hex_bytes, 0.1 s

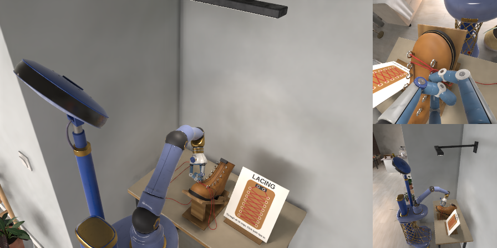R 93 1152 1119, 5 74 -67, -61 56 56, 11, tips 0 28 99, 0 -3 126, -8 4 134. Base. Camera 2174, 1 57 82, 100 -2 0

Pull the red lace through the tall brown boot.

7FC8267E1800800800EBD800800800800800800800800800800800800
